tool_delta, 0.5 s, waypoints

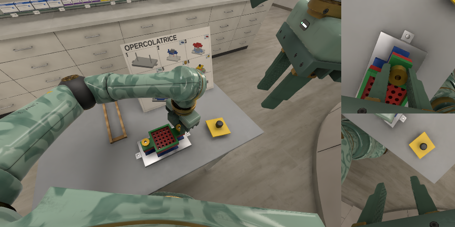R 182 165 166, -1 100 0, 24 0 97, 39. L 33 406 226, -2 100 0, 60 1 -80, 26. Base. Camera 498, 0 81 58, 100 0 0

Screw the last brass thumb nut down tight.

R500500500 L498500502499500619496 B500500500
